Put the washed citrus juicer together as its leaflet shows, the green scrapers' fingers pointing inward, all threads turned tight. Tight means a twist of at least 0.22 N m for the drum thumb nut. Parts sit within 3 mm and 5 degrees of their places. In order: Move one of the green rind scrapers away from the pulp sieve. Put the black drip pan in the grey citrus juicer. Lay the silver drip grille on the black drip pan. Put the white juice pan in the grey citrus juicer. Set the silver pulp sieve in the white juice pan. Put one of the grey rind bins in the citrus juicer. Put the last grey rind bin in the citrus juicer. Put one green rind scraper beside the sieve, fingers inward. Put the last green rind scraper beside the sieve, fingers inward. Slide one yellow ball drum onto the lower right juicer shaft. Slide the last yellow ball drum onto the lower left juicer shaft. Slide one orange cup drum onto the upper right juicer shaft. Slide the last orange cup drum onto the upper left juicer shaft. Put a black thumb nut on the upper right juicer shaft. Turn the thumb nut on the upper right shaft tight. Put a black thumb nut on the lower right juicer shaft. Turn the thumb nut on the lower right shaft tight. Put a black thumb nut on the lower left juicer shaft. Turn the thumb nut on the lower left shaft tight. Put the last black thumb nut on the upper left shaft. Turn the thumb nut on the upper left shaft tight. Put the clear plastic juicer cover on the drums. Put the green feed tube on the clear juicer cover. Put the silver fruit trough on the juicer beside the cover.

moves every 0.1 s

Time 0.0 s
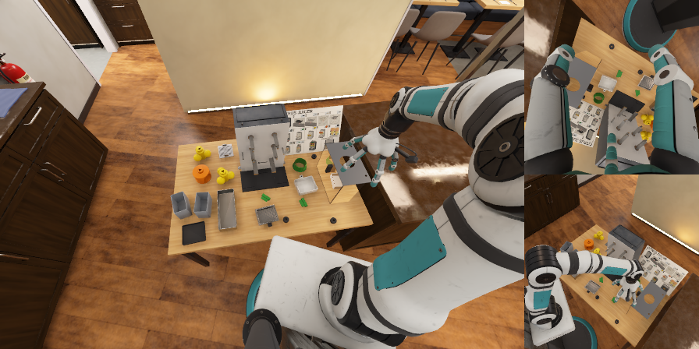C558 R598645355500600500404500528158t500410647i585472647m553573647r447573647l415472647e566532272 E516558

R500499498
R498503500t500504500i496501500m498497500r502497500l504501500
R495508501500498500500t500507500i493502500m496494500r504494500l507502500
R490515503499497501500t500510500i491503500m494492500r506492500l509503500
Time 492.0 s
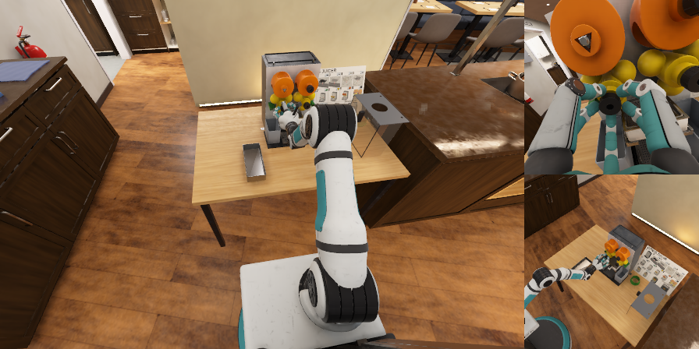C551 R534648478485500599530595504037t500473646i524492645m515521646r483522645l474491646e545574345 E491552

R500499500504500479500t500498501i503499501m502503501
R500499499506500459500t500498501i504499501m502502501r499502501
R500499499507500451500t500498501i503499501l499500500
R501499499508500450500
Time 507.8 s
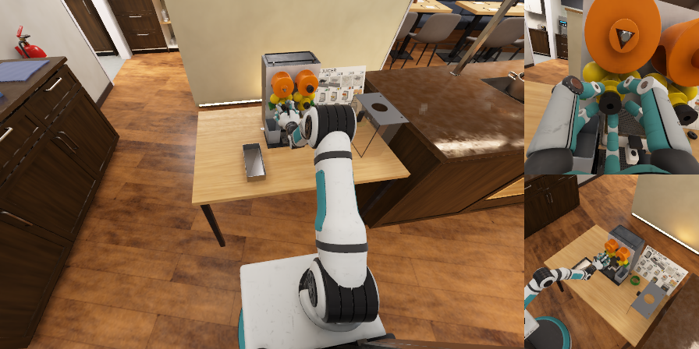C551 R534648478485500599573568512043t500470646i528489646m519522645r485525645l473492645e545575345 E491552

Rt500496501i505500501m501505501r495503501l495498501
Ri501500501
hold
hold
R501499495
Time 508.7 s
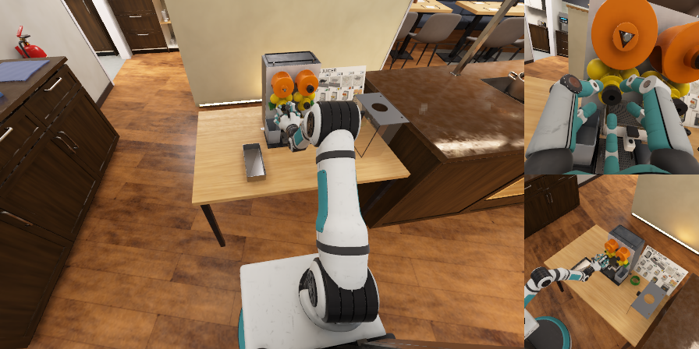C551 R534648471485501599575565511052t500466647i532489647m520527646r480528646l468489646e545570343 E491552

R506495470494500488500
R507491471492500483500
R508489473490500479500
R510486476488499476500
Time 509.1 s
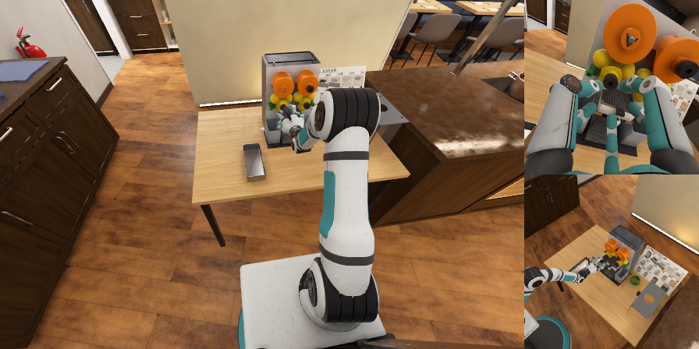C551 R537646459487516598589545504052t500466647i532489647m520527646r480528646l468490646e546557332 E491552

R512483477487498475500
R514480477487497475500
R515477477487496475500
R517475476487495475500
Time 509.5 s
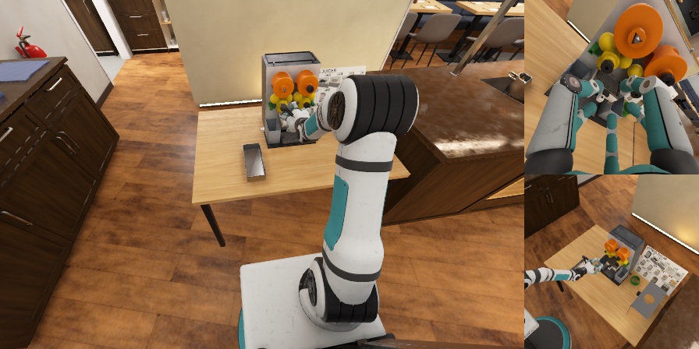C551 R543638449494539592600508503052t500466647i532489647m520527646r480528646l468490646e547544316 E491552

R517474474486494476500
R518473473485493477500
R518472472485492478500
R517473473486491480500
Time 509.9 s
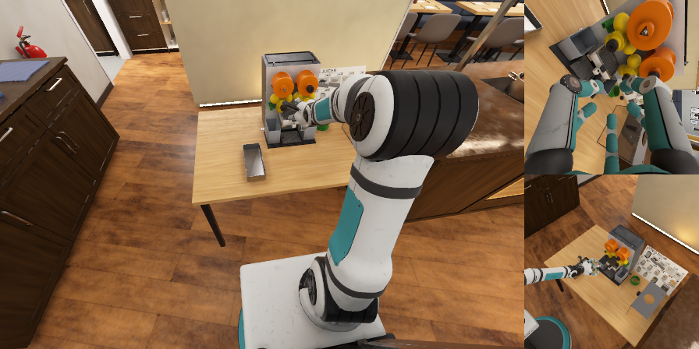C551 R550629438501556583596478514052t500466647i532489647m520527646r480528646l468490646e547536299 E491552

R516475475487491483500
R512481480490492487500
R509487486493495491500
R505492493496498496500
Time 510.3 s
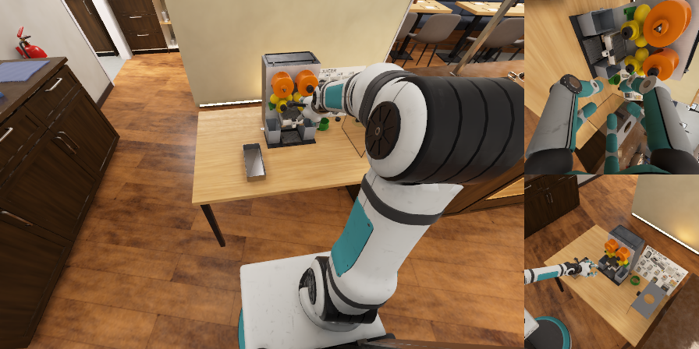C551 R556620428506569573586459531052t500466647i532489647m520527646r480528646l468490646e547533290 E491552

R502496498
hold
R501499499500500500500
hold
hold
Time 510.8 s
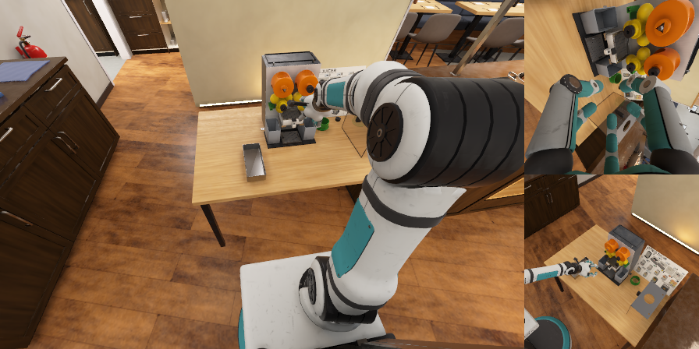C551 R556619427507570571585458533052t500466647i532489647m520527646r480528646l468490646e547533289 E491552

B503497500
B509491500
B516484500
B522478500
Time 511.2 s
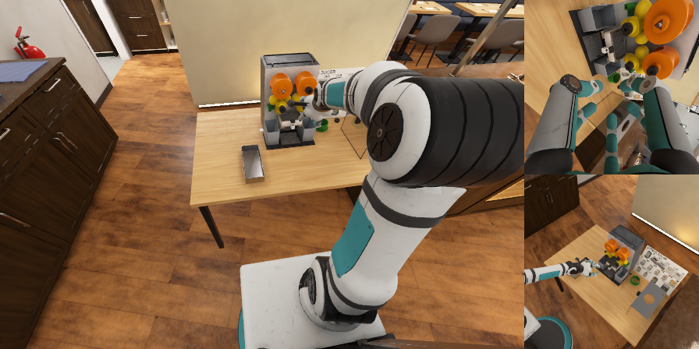C551 R557618427507570571585458533052t500466647i532489647m520527646r480528646l468490646e548533290 E491552

B527472500
B532467500
B537463501
B541459501
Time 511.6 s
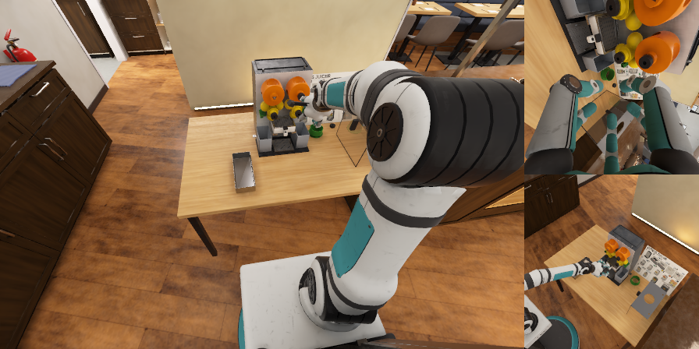C551 R557618427507570571585458533052t500466647i532489647m520527646r480528646l468490646e548533290 E491552

B543456500
B545454500
B547453500
B548452500
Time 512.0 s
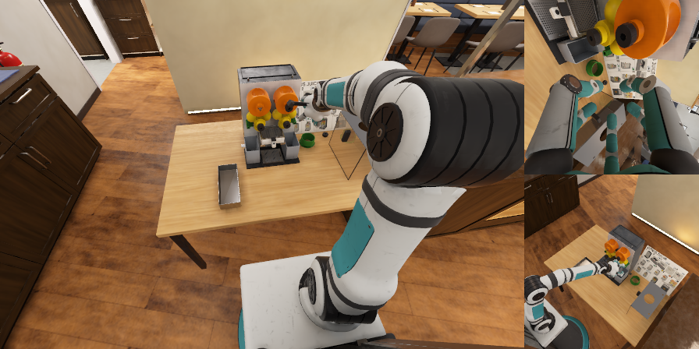C551 R556618427507570571585458533052t500466647i532489647m520527646r480528646l468490646e547533290 E491552

B548452500
B546453501
B544455501
B541458500
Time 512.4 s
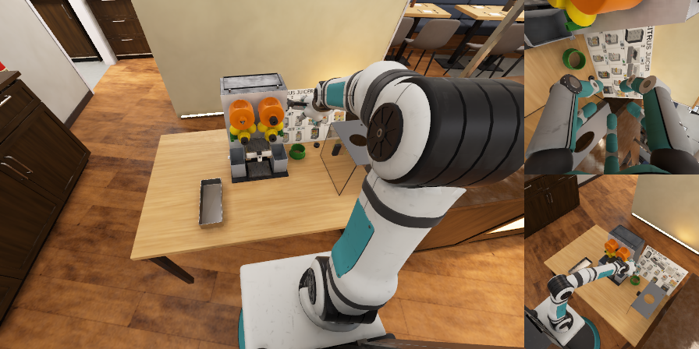C551 R556619427507570571585459533052t500466647i532489647m520527646r480528646l468490646e547533289 E491552

R500499499 B538462500
B533467500
B528472500
B523477500
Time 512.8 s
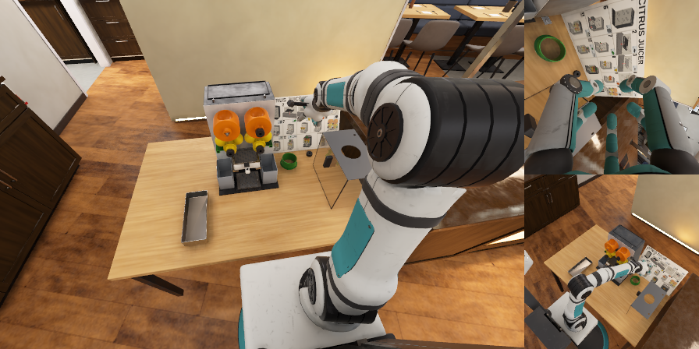C551 R556619427507570571585459533052t500466647i532489647m520527646r480528646l468490646e547533289 E491552

B517483500
B511489500
hold
hold
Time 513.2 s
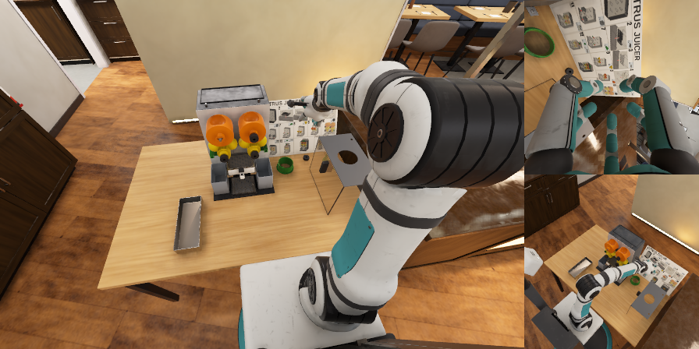C551 R556619426507570571585459533052t500466647i532489647m520527646r480528646l468490646e547533289 E491552

hold
hold
hold
hold
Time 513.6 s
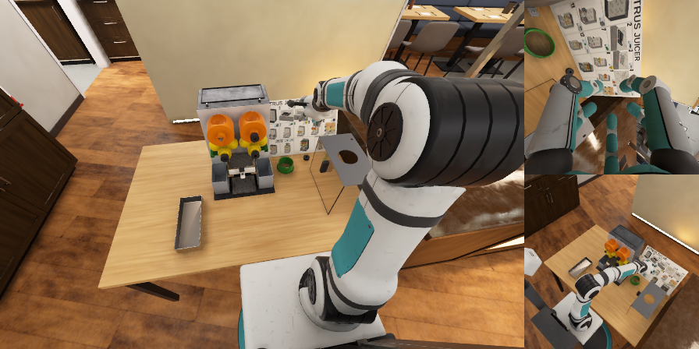C551 R556619427507570571585458533052t500466647i532489647m520527646r480528646l468490646e547533290 E491552

hold
hold
R501505504497497498500
R501513510494494495500
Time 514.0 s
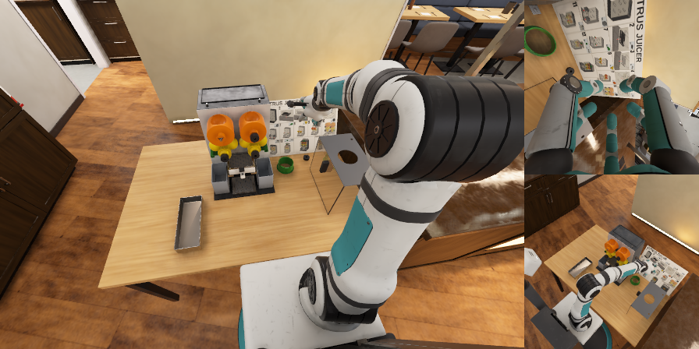C551 R556620429506572569582458537052t500466647i532489647m520527646r480528646l468490646e548534291 E491552

R502523517490490492500
R502529522487486490500
R502536525485482489500
R502541525484479488500
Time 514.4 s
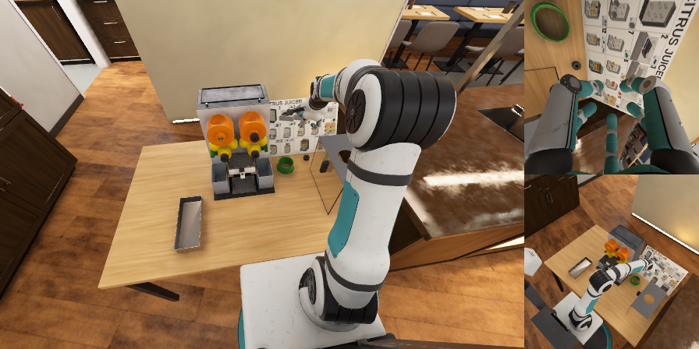C551 R557635438504585553563456564052t500466647i532489647m520527646r480528646l468490646e549540309 E491552

R504544523484478489500
R505546520484477490500
R507550516484477491500
R508553512484477493500
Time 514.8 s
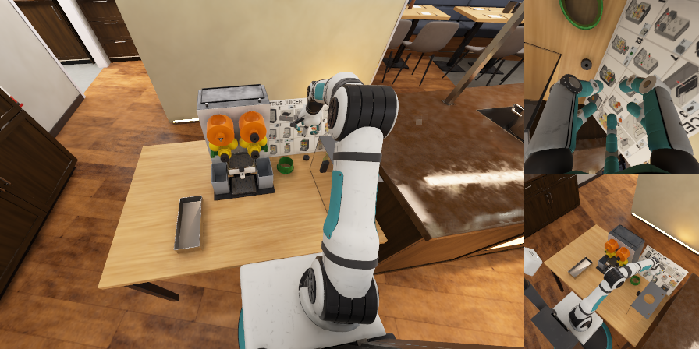C551 R559658446503595531529470591052t500466647i532489647m520527646r480528646l468490646e551556330 E491552

R510554505484477495500
R512554499484478496500
R514550494486480497500
R514544491488482499500
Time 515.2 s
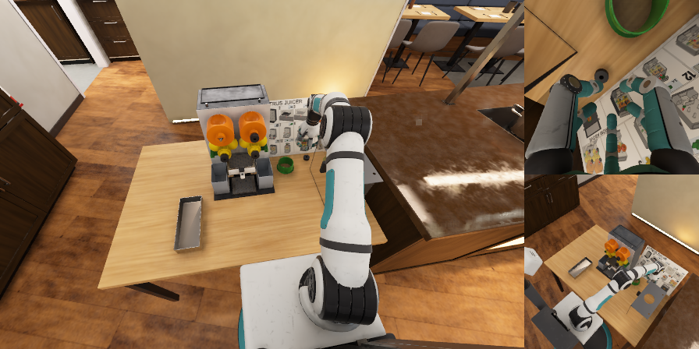C551 R564682445501600508496492600052t500466647i532489647m520527646r480528646l468490646e554576345 E491552

R512532491491486500500
R508521492494491501500
R504510495497496500500
hold
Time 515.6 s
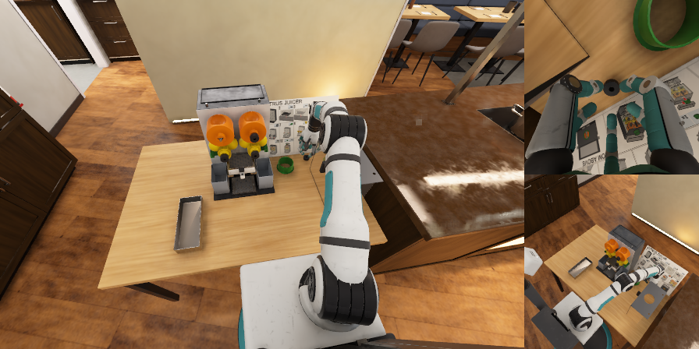C551 R567690442500600500485500599052t500466647i532489647m520527646r480528646l468490646e556585350 E491552

R500499499500500500500
hold
hold
R500504499
R500509499
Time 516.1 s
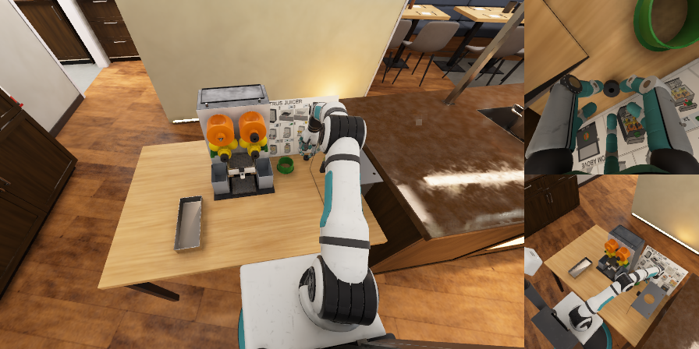C551 R567691442500600500485500599052t500466647i532489647m520527646r480528646l468490646e556585350 E491552

R500514499500499500500
R500518499
R500519499
R500516499
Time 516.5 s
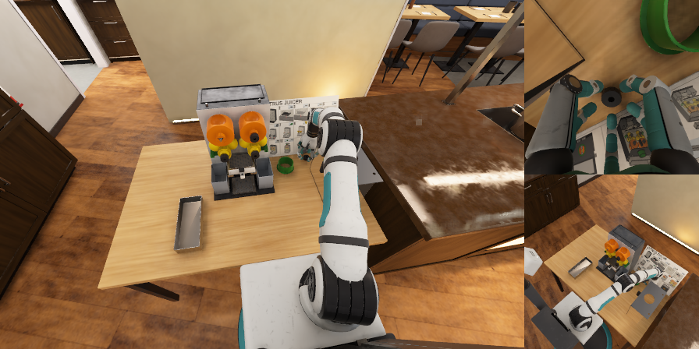C551 R567699442500600499484501599052t500466647i532489647m520527646r480528646l468490646e556590352 E491552

R501512499
R501507499
hold
R500500499
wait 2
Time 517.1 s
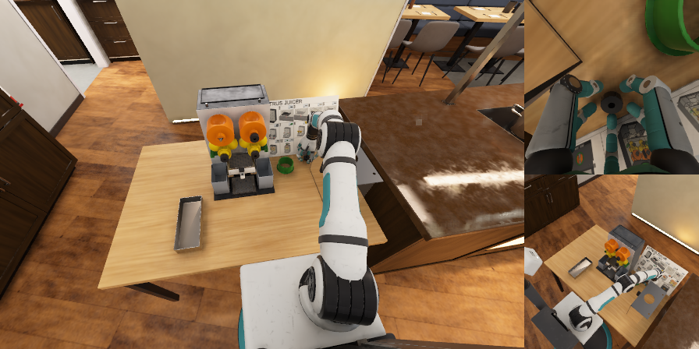C551 R567702442500600500484500599052t500466647i532489647m520527646r480528646l468490646e556592352 E491552

Rt500502500i498501500m499500500r500499500l501500500
Rt500505500i495502500m497497500r502496500l504501500
Rt500508500i492503500m495494500r504493500l507503500
Rt500510500i490504500m494491500r506492500l510503500
Rt500505500i495502500m494491500r506492500l510503500
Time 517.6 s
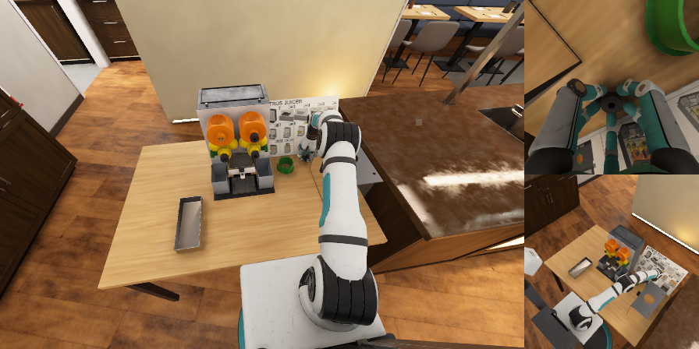C551 R567702442500600500484500599038t500474647i525492647m516522646r484522646l474492647e556592352 E491552

Rt500505500i495502500m497496500r503496500l505501500
Rt500504500i496501500r503496500l504502500
Rt500509496i488504494m493491494r507491494l511504494
Rt500516491i478507487m486481487r513482487l521507487
Rt500518489i476508484m484479484r515480484l524507484
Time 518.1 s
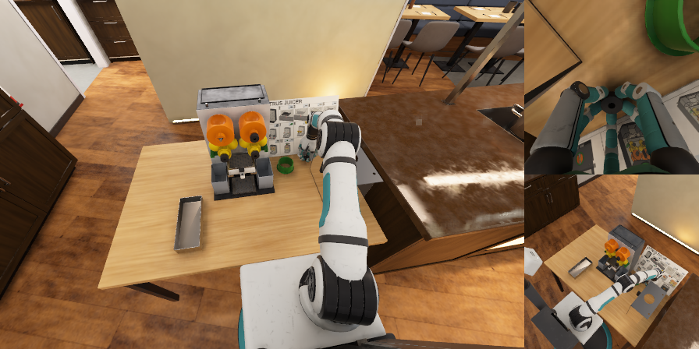C551 R567702442500600500484500599028t500479646i520494646m514518646r487518646l479494646e556592352 E491552

R500498499t500515491i479507487m486482487r513482487l521506487
R500496499
R500494499t500515491i478507486m485482486r514481486l522506486
R500490499t500516491i477507485m484481485r515480485l524506485
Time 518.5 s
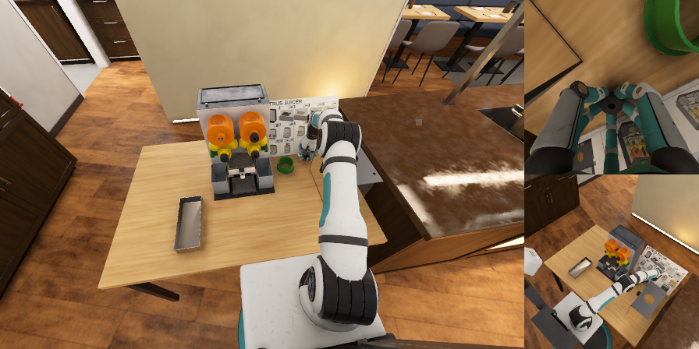C551 R567702442500600500484500599028t500479646i520494646m514517646r487518646l479494646e556591352 E491552

R500487499t500517490i476508484m484480484r515479484l525507484
R500484499t500518490m483479484r516479484
R500484499i475508484r516479483l526507483
R500485500r517479483
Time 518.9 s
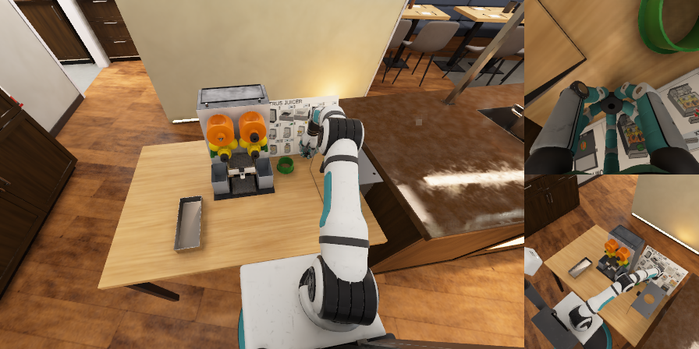C551 R567696442500600500484500599027t500479646i520494646m513517645r487518646l479494646e556588351 E491552

R501488500
R501493499
Rm483480484
R500499499
hold
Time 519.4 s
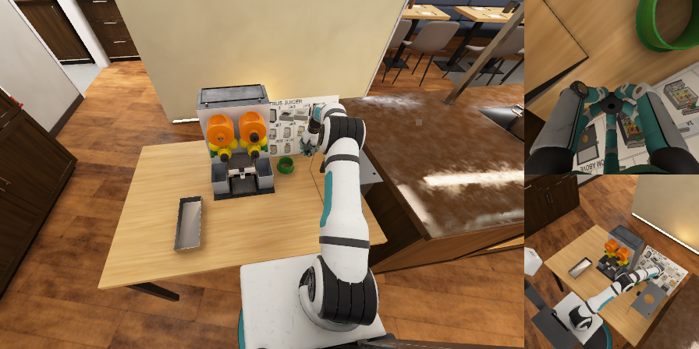C551 R567692442500600500484500599027t500479646i520494646m513517645r487518646l479494646e556586350 E491552

R499498499501499500500
R494495499501495499500
R489491498500491498500
R483487495500486496500
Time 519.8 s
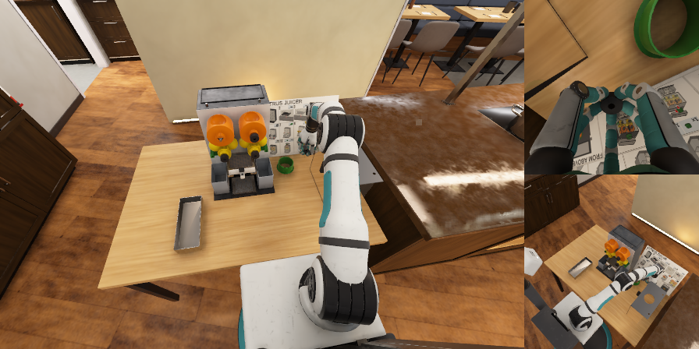C551 R565691442501600500477500597027t500479646i520494646m513517645r487518646l479494646e555584350 E491552

R479483492501481494500
R479478488500477492500
R480476484499474491500
R484476480499473490500
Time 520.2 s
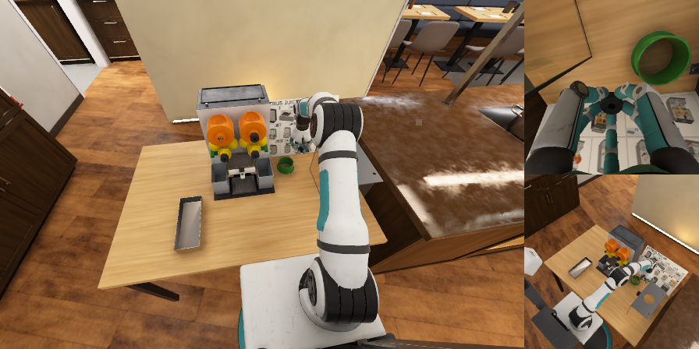C551 R555681436514599504441505581027t500479646i520494646m513517645r487518646l479494646e547573344 E491552

R488476477498473490500
R491476475497474489500
R494477473496474488500
R495478473495474489500i476509484m482481484l526506483
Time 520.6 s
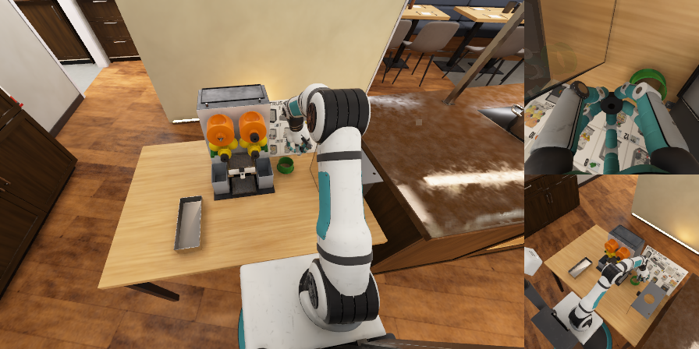C551 R552672427527596508418519554027t500479646i520494646m513517645r487518646l479494646e542559334 E491552

R497479472495475488500
R497479471494475487500
R497479472493475488500
R496480473493476487500
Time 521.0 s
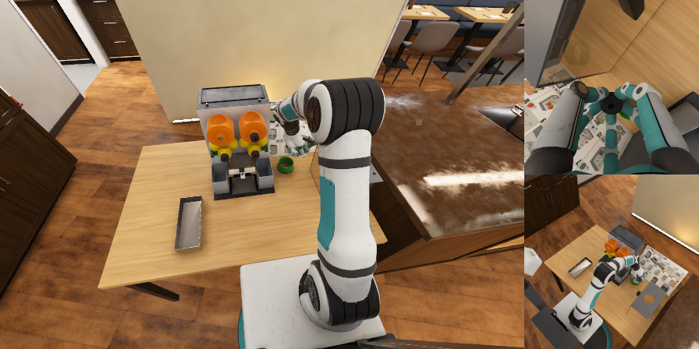C551 R551661413542590514409541512027t500479646i520494646m513518645r486517646l479493646e538549322 E491552

R496482473492476487500
R494483474491477486500
R493483475491477486500
R491484476491477486500
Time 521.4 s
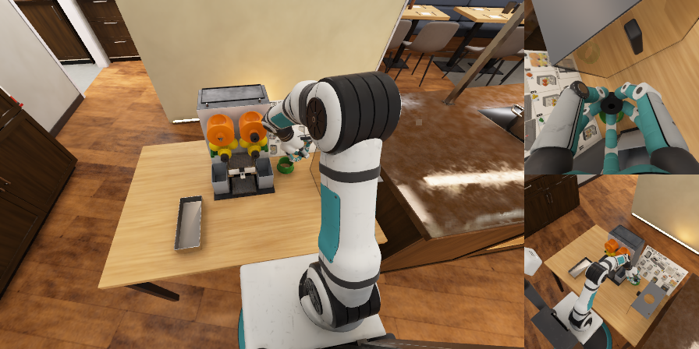C551 R548654402554582521423558473027t500479646i520494646m513518645r486517646l479493646e536542312 E491552

R490485477491477485500
R488486479491478485500i476507484r518479483l526508483
R486487480491479484500
R485487482491479484500
